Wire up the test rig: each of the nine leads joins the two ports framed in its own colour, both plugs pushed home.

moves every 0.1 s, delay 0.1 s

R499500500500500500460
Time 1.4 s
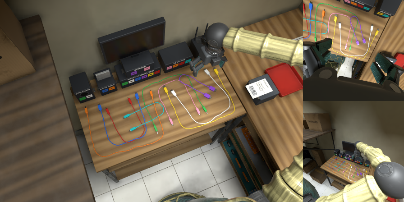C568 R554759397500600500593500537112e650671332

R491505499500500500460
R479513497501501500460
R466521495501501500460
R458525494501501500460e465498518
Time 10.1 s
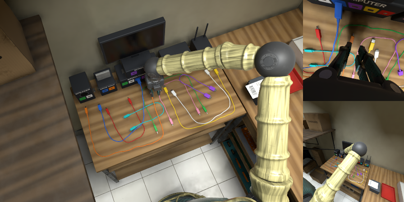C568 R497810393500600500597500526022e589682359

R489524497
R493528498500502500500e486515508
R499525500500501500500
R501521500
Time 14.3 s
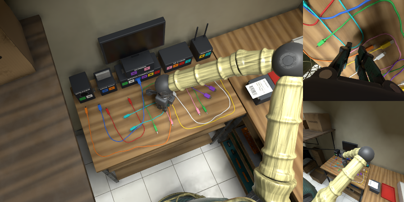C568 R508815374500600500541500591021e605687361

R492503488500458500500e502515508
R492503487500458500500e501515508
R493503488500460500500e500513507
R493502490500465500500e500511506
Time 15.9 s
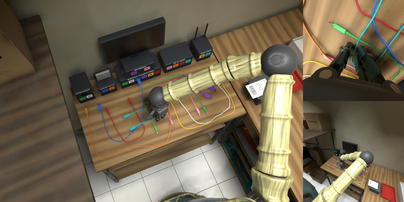C568 R502825366500600500443500582021e602701369

R500502500500499500479
hold
R500502499500500500500
hold
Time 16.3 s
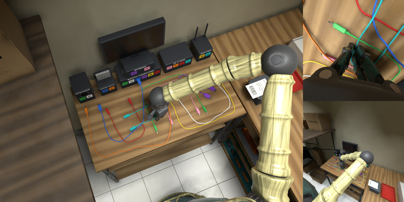C568 R502826366500600500442500582003e602701369

hold
hold
R502491494
R505482487
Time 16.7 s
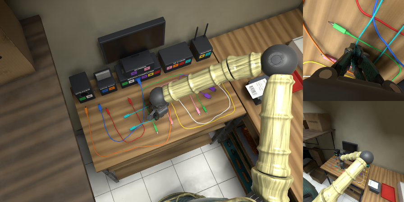C568 R503826365500600500442500582003e602700368

R509481479500496500500e512488493
R512487473500492500500e512491494
R513492470500490500500e511493495
R514494469499490499500e510494496
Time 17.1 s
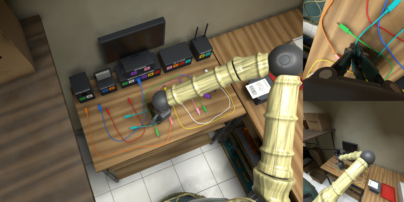C568 R506819357500600500438499578003e606696366

R516493470499489499500e511493495
R518490474500491500500e516492493
R523482487500503500500
R527475500499517500500
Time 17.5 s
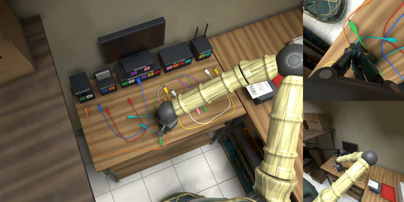C568 R514815344500600501427499568003e615691362

R528472509499523500500
R528471515499524499500e540489481
R525471520500521499500e539493482
R523473524500518499500e535495483
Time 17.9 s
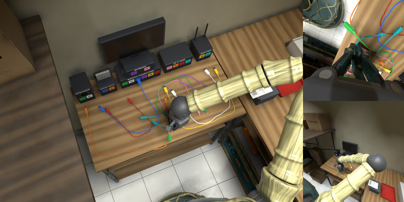C568 R525804348499600500450500586003e629686355

R521474527500514499500e531497484
R519474530500510499500e527499486
R517475532500508499500e523500489
R516476532500507499500e520500490
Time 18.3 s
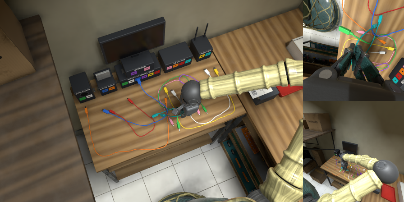C568 R535792361500600499471500596003e646686347

R514479528501506500500e515500491
R511483523501505500500e512500493
R506489514e505500496
R502496505500501499500
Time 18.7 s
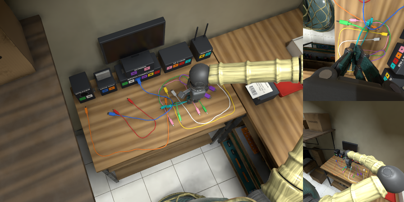C568 R541784371499600500478500598003e651686345

hold
hold
hold
hold
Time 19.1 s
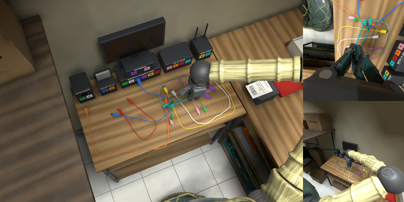C568 R541783373500600500479500598003e651686344

hold
hold
hold
hold
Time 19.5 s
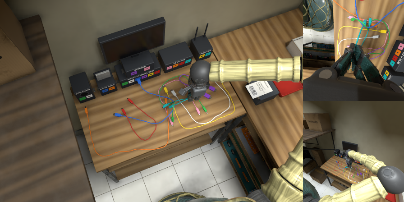C568 R541783373500600500479500598003e651686344

R486497497
R472493493500498500500
R462491491500497500500e467488509
R460490491500497500500e465489510
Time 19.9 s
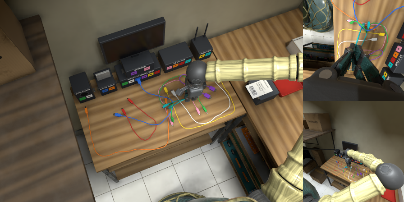C568 R536782371500600499478501598003e645683346

R460490491500497501500e464489509
R460491491500496501500e464490507
R464491492e468492505
R470492493500498501500e474494504
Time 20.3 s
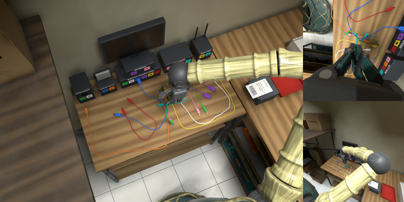C568 R519778368501600500473500596003e629678349

R483496496e486497502
Re496500501
R501499499500500500500
R501499500
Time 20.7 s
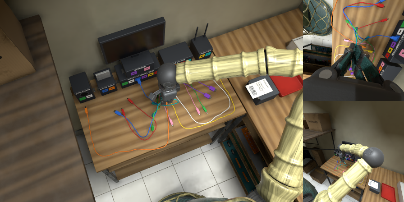C568 R510776366500600500472500596003e622676350

hold
hold
hold
hold
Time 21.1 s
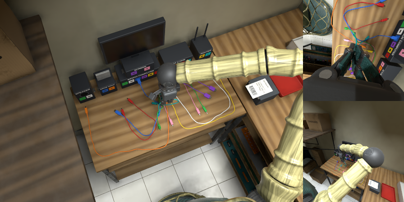C568 R510776366500600500471500596003e622676350

hold
hold
hold
hold
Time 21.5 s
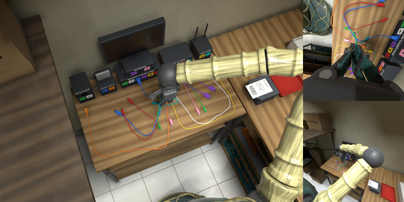C568 R510776366500600500472500596003e622676350

hold
hold
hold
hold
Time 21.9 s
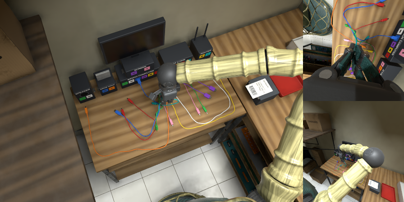C568 R510776366500600500472500596003e622676350

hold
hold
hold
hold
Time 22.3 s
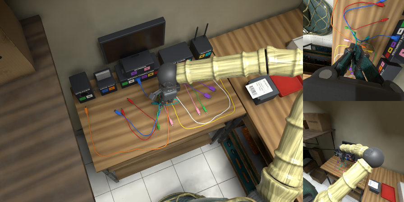C568 R510775366500600500472500596003e622676350

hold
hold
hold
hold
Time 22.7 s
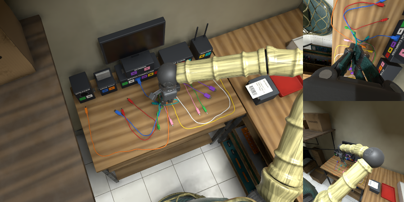C568 R510776366500600500472500596003e622676350

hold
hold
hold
R501496498500511500500
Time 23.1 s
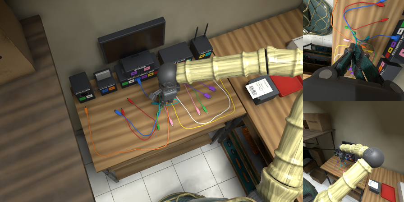C568 R510776366500600500472500596003e622676350

R504493496500524500500e501487489
R505490494501531500500e501483485
R505489494500534500500e500481483
R505489495500535500500e499480481
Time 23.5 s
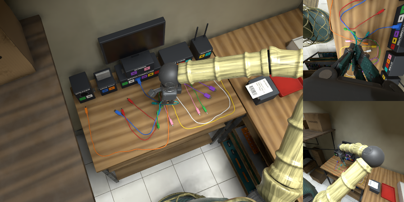C568 R512773364500600500507500600003e622669344

R506489495500535499500e498479480
R506488495500535499500e497479479
R505488495500535500500e497478478
R506489494500536500500e497478477
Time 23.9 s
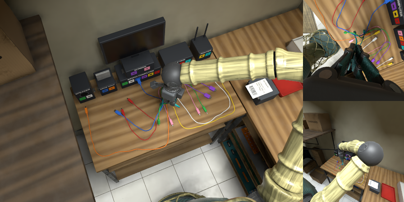C568 R514768362500600500551500586003e622663338

R506489494500536500500e495478476
R505489494500536499500e494478474
R505489495500535499500e493479474
R505490495500531499500e493481476
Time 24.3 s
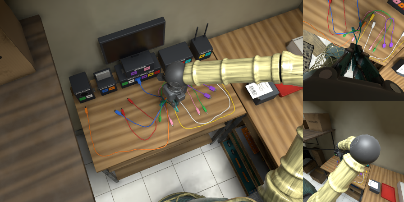C568 R517764360500600500588500547003e620653327

R504492496500525500500e495485480
R502496498500514500500e496491488
R501498500500505500500e499497496
hold
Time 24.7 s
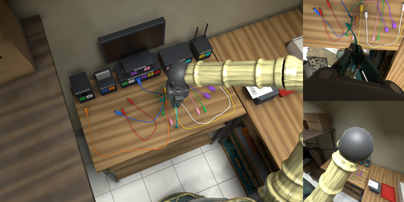C568 R519761358500600500599500512003e617647319

hold
hold
hold
hold
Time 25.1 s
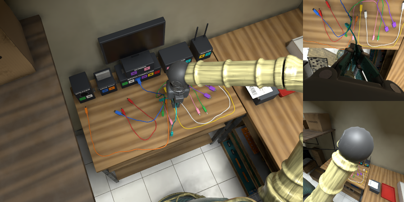C568 R519760358500600499599500512003e618647319

hold
hold
hold
hold
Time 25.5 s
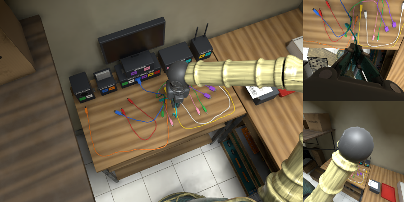C568 R519761358500600499599500512003e618647319

hold
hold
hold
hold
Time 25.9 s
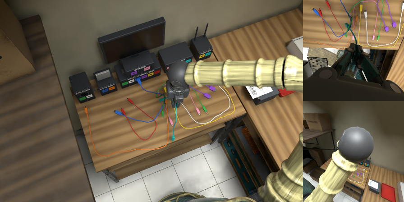C568 R519761358500600499599500512003e618647319

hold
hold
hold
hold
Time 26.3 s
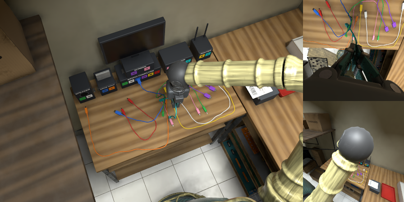C568 R519761358500600499599500512003e618647319

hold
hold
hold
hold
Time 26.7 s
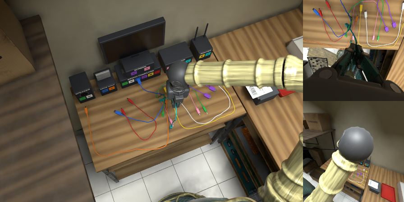C568 R519761358500600499599500512003e618647319

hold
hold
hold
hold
